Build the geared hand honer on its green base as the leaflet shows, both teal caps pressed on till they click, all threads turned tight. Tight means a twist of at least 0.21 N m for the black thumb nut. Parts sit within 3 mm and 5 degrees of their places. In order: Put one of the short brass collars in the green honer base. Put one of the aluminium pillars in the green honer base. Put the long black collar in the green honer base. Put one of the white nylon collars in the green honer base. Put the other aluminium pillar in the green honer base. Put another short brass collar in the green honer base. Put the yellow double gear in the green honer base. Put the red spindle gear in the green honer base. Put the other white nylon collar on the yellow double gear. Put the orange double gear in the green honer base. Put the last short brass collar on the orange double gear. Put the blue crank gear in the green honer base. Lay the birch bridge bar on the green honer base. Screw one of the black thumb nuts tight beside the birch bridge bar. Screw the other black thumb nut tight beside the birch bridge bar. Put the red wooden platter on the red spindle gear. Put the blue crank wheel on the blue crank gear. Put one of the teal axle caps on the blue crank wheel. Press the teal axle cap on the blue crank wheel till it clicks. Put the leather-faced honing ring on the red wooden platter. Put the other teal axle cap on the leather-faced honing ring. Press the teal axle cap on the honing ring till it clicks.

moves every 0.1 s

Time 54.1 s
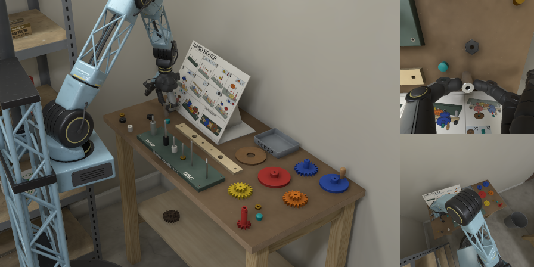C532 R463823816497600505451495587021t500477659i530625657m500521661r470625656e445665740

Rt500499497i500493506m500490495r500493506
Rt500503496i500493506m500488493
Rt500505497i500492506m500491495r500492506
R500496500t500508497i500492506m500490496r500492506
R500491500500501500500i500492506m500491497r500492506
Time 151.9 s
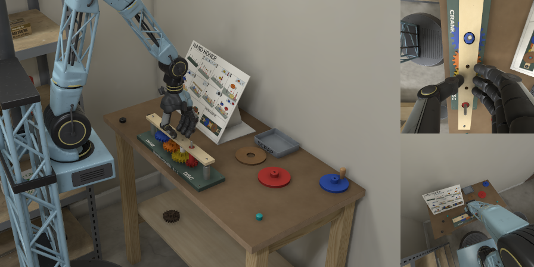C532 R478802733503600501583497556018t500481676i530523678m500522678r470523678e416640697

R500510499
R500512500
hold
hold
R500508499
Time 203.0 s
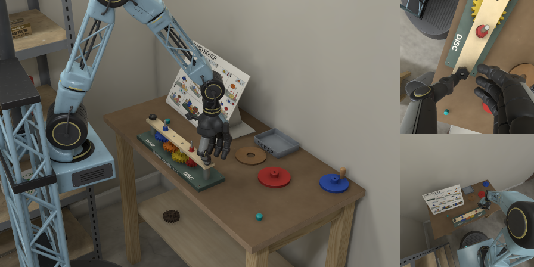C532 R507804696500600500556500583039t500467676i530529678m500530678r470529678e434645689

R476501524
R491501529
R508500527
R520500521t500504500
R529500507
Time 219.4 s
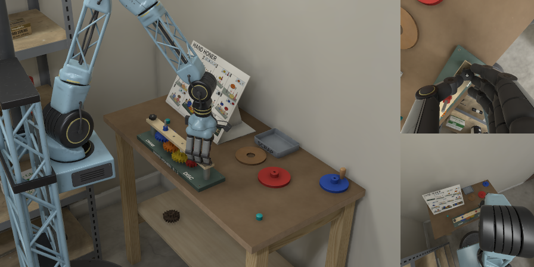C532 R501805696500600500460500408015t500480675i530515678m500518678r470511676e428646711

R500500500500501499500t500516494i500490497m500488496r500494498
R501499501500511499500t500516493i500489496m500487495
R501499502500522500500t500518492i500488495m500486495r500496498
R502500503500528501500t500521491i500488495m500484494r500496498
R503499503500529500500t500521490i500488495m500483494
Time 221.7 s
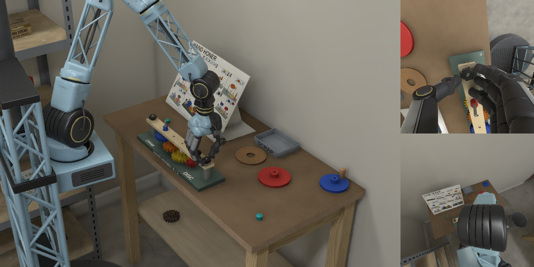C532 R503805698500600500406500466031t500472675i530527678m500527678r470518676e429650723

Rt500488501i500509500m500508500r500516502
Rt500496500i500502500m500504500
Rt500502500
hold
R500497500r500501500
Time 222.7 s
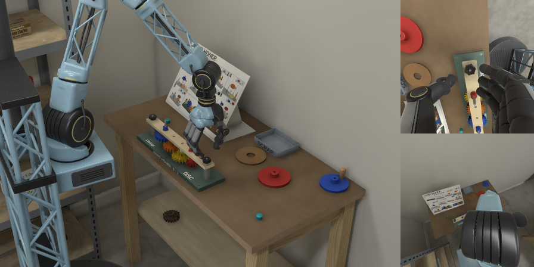C532 R505795698500600500409500459048t500463675i530535678m500535678r470534678e423646719

R537497501500489501500
R547511502499490501500
R551519501499490500500
R552523502500490500500
R552523502500489500500
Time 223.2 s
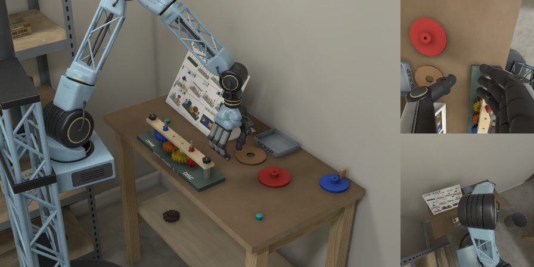C532 R528800698498600499418497443048t500463675i530535678m500535678r470534678e443657726

R552523501500490500500
R552523502500490499500
R552523502500490499500
R550521502500490499500
R545520502500491499500
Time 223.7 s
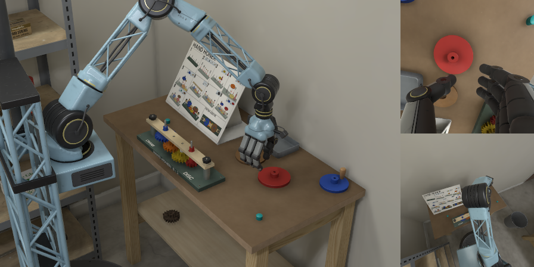C532 R554811699497600498430496429048t500463675i530535678m500535678r470534678e466674728

R536516502500493499500
R524511501500495499500
R514505501
hold
hold
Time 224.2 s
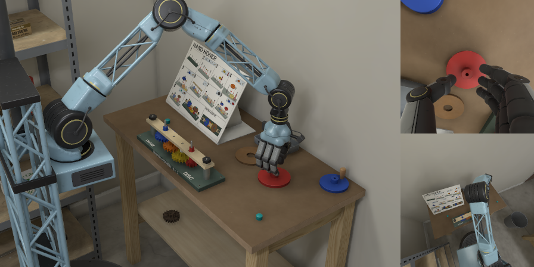C532 R566817699497600497435496424048t500463675i530535678m500535678r470534678e475683728

hold
R500500500
R500502499
R501505499
R501510499
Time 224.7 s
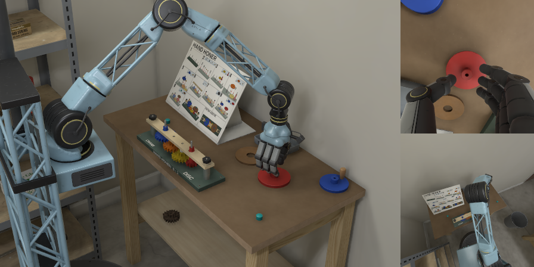C532 R566817699498600497435497424048t500463675i530535678m500535678r470534678e475683728

R501514499
R500514499
R500511499
R500507499
hold
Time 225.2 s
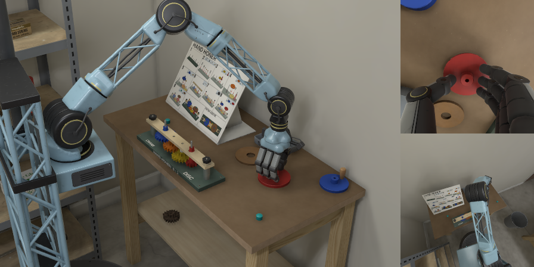C532 R566823699498600497435497424048t500463675i530535678m500535678r470534678e477686728

R500501500
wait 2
Rt500503500i500497500m500497500r500497500
Rt500506500i500494500m500493500r500494500
Rt500509500i500490500m500490500r500490500
Rt500511500i500489500m500489500r500489500
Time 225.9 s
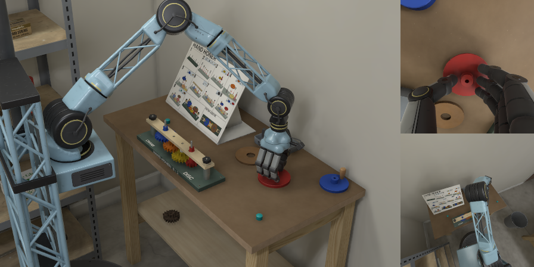C532 R566824699498600497435497424038t500468675i530530678m500529678r470529678e477686728

Rt500511500i500489500m500488500r500489500
Rt500501500i500500501m500499500r500501500
Rt500503499i500500499m500499499r500500499
Rt500508497i500499499m500496498r500499499
Rt500512496i500495498m500493498r500495499
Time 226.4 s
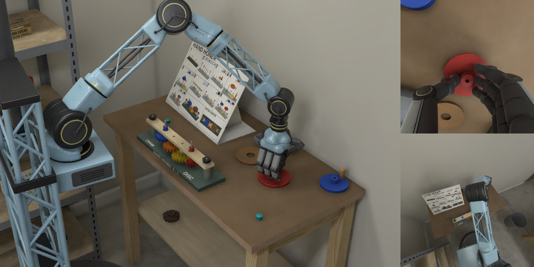C532 R566824699498600497435497424028t500474675i530523677m500525678r470523677e477686728

Rm500493498r500496499
R500496500500499500500t500511497i500495499m500490498r500495499
R500490500500498500500m500489497
R497478501500494500500m500487497
R491465502500489500500i500498500m500485496r500497500
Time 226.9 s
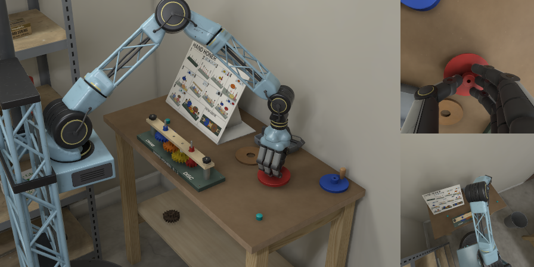C532 R566820699498600497438496422026t500478675i530517676m500527679r470516676e476684727

R479458504500484500500t500509497i500498500
R464460506500482500500
R453467509500481500500
R447474510500482500500
R445479511500482501500
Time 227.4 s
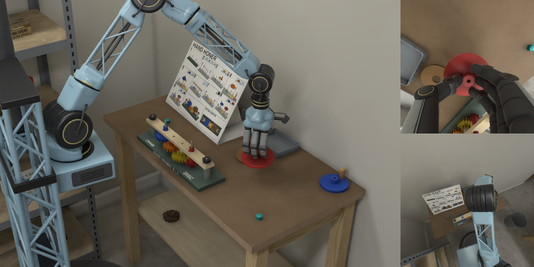C532 R548802703500600497465497406025t500478675i530515676m500527679r470514676e456664723

R444480511500482501500t500510497i500499500m500484495r500499500
R444480511499482501500
R443480511499483501500
R444480511500483501500
R444480511500483501500
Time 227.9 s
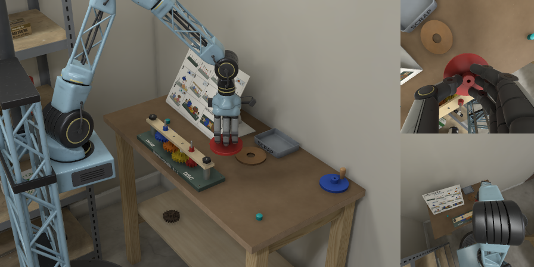C532 R519791709501600497495497400025t500478675i530514676m500527679r470514676e430647714

R444480510500483501500
R445480511500483501500
R452485509500484501500
R462494507499486501500
R475504506499489502500
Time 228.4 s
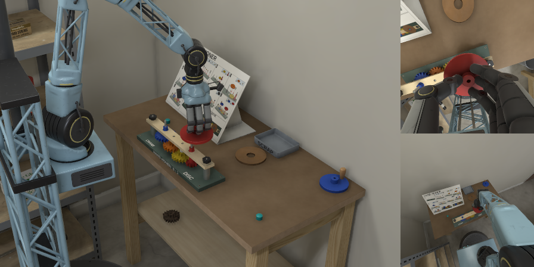C532 R494783713503600497524496403025t500478675i530514676m500527679r470513676e407638697

R488511504500491502500
R496511501500495501500
R500506500500498500500
hold
Rm500483495
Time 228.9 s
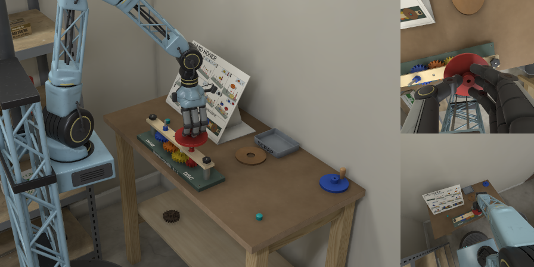C532 R491787714502600497533496406025t500478675i530514676m500527679r470513676e407638698

hold
R500502500499500500500
R499505501496500500500
R499510502495500500500
R500513503496500500500
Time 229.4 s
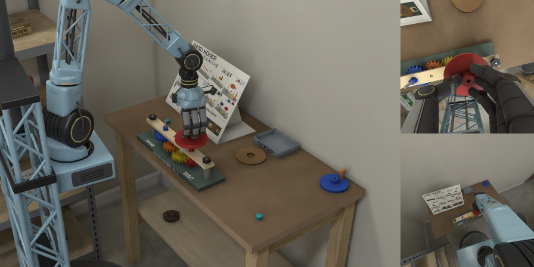C532 R490790715501600492532492406025t500478675i530514676m500527679r470513676e409639700

R500513501
R500511500
R499509500
R500507500
R500505500
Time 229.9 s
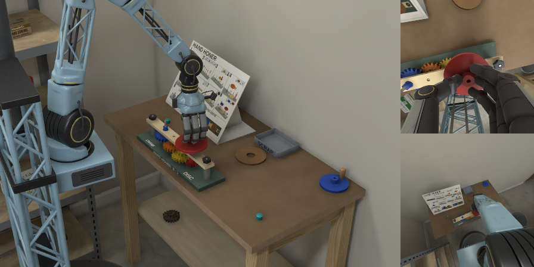C532 R491795715501600491533491406025t500478675i530514676m500526679r470513676e412640705

hold
hold
hold
R500503500
R500507500
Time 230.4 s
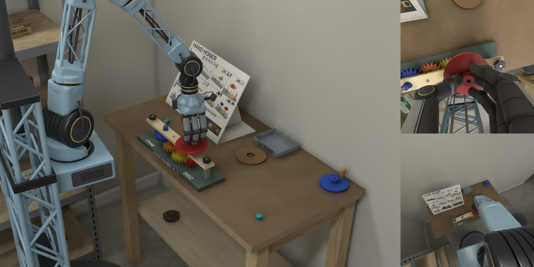C532 R490796715501600491532491406025t500478675i530514676m500526679r470513676e413641706

R500509500
R500509499
hold
hold
R499500500
Rt500509498m500482495
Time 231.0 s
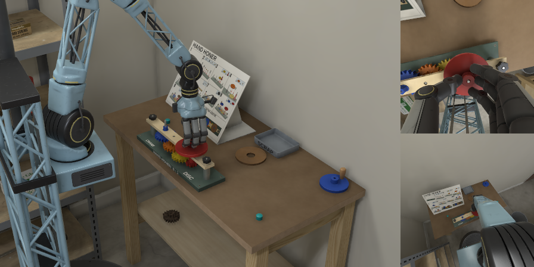C532 R490799715501600491532491406025t500478675i530514676m500526679r470513676e415642708

hold
R499501500
R499503500
R499504500
R500504500
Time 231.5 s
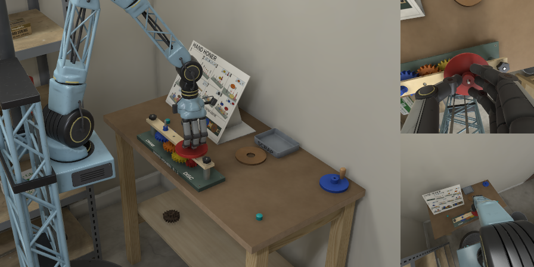C532 R491800715501600491532491406025t500477676i530514676m500526679r470513676e416642709

hold
R499501500
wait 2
Rt500508498m500487496
R499500500t500503499m500495499
R499499500t500499500m500501500
Ri500501500r500501500
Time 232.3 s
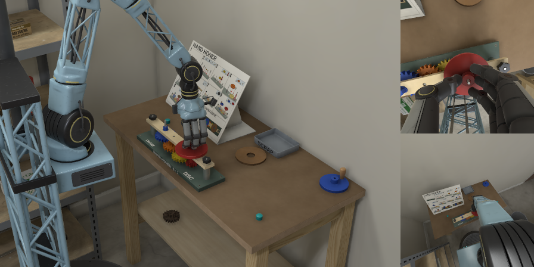C532 R490801715502600491532491406027t500477676i530514676m500527680r470513676e416642709

R500499500t500499500i500502500r500502500
R500498500t500499500m500500499
R500494500500499500500t500497500i500504500m500502500r500504500
R500488499500495500500t500493500i500509501m500506499r500510501
R503479499500485500500t500490499i500514501m500508499r500514501
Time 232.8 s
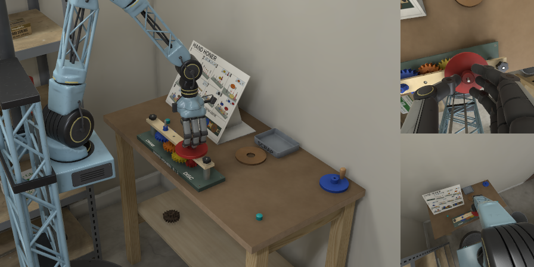C532 R490798715502600491535491407033t500473676i530518676m500529679r470518676e415641707

R507473499500474500500t500490500i500515502m500508499r500516502
R514474497501467500500i500511501m500504499
R520480495501465500500t500496500i500507501m500501500r500507501
R528489494501466500500m500499500
R532497494500468501500
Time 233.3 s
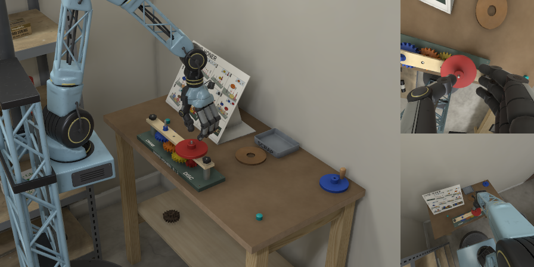C532 R498787713506600495578492438049t500464676i530534678m500536678r470534678e411639699

R536503493500468501500m500499500
R538506492500468501500
R540507491500468500500
R541508492500468500500
R542508492500467500500
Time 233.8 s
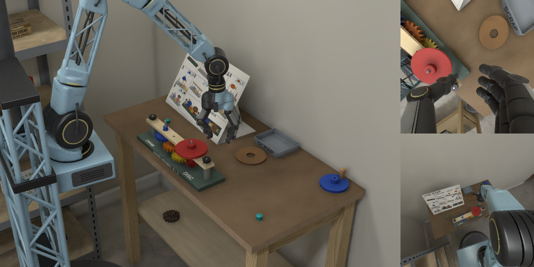C532 R518790709505600498599494490048t500463676i530534678m500535678r470534678e427644703

R543508491500465500500
R545509491500464500500
R545509491500464501500
R546509491500464501500
R546508491500463500500
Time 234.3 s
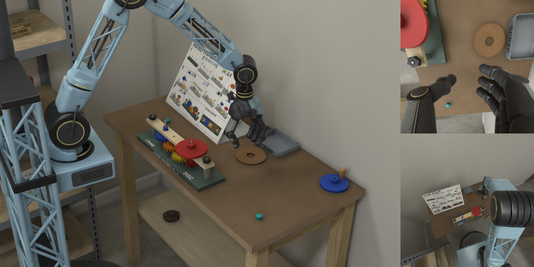C532 R541795705503600501586497551048t500463676i530534678m500535678r470534678e448653701

R546509491500463500500
R545509491499464500500
R545509491499464500500
R545509492499464499500
R546509492500464499500
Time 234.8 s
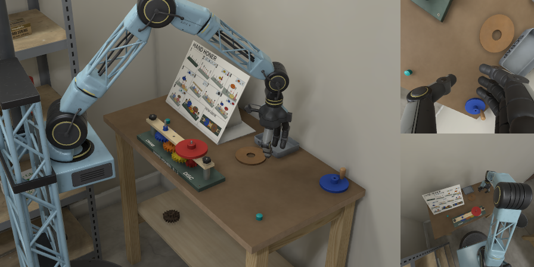C532 R564799700501600502537498593048t500463676i530534678m500535678r470534678e467665693

R546509492499464500500
R546509491499464500500
R545509492499464499500e532533488
R545509491499464499500
R545509492499463499500
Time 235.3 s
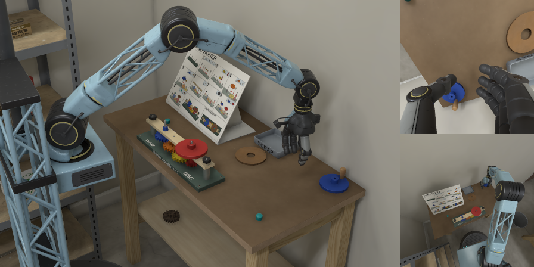C532 R588804696499600501474499596048t500463676i530534678m500535678r470534678e485682686

R546509492499463499500
R546509492499464498500
R545509493499465498500
R542509492499466498500
R537508493499469499500
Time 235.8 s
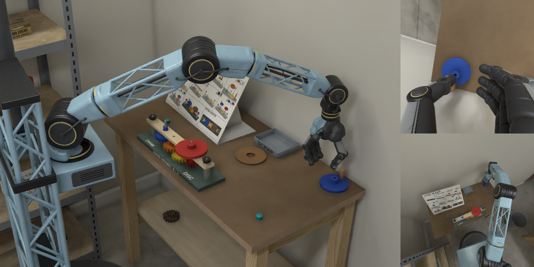C532 R611809691500600499421500562048t500463676i530534678m500535678r470534678e500706680

R527506496500477499500
R517503498500486499500
R508501499
hold
hold
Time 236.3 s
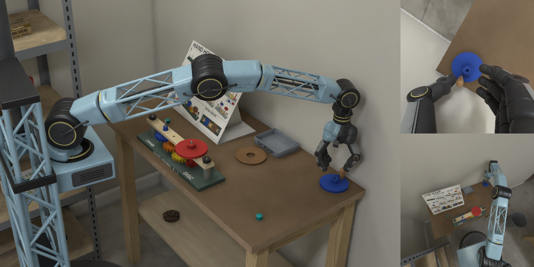C532 R619810689501600500409501542048t500463676i530534678m500535678r470534678e505718679

hold
R499504499t500502500i500498500m500497500r500499500
R499509498t500504499m500498499r500498499
R499515497500501499500t500502500m500498500r500499500
R499519497r500499500
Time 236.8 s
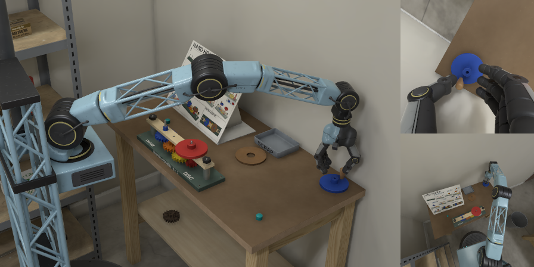C532 R619814689501600499409502542044t500465676i530533678m500533678r470533678e505718679

R499520498
R500519500
R500516500
R500513500
hold
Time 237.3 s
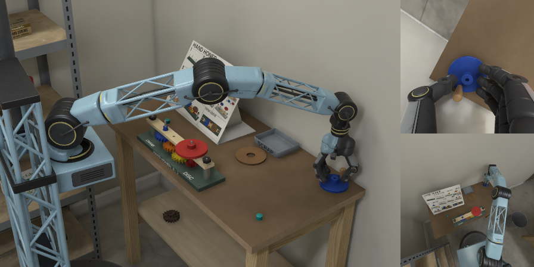C532 R619823688502600499410502543044t500465676i530532678m500533678r470533678e506721678

R500502500
hold
hold
Rt500504500i500497500m500496500r500497500
Rt500507500i500493500m500493500r500493500
Rt500510500i500490500m500490500r500490500
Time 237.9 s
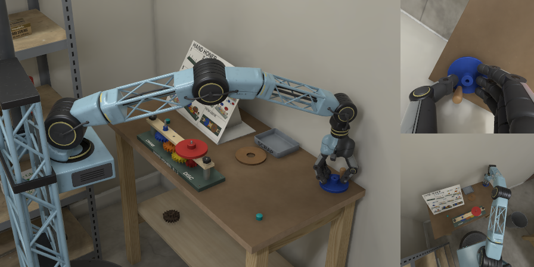C532 R619823688502600499410502543036t500469676i530529678m500529678r470529678e506721678

Rt500511500i500488500m500489500r500489500
Rt500512500i500489500m500488500r500488500
Rt500503499i500499499m500498499r500499499
Rt500506497i500500499m500497498r500500499
Rt500510495i500499498m500494496r500500498
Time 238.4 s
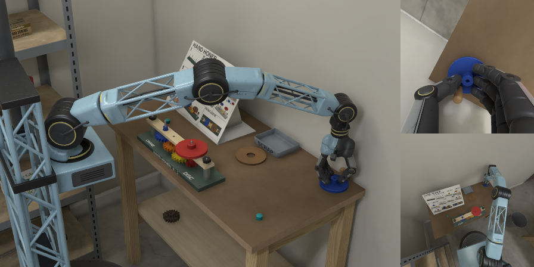C532 R619823688502600499410502543024t500477676i530520677m500524678r470520677e506721678

R499496501m500493497r500498499
R499490501500501500500t500510497i500496499m500490498r500496499
R495481502500505500500m500489497
R487475505500509500500m500488497r500497500
R475474510500511500500t500508497i500498500m500486496r500498500
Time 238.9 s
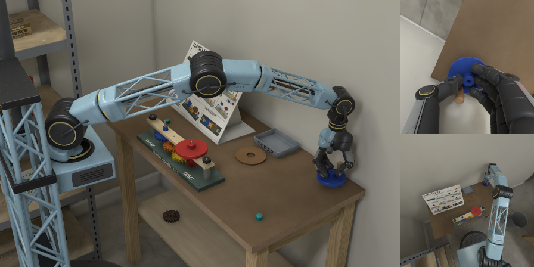C532 R615816690502600499414502550022t500480675i530516676m500525679r470516676e504715679

R463479515500512500500t500509497i500498500r500498500
R454485518500514500500
R448487520500514501500m500486496
R446487521500514501500i500499500m500485496r500499500
R446488522500515501500
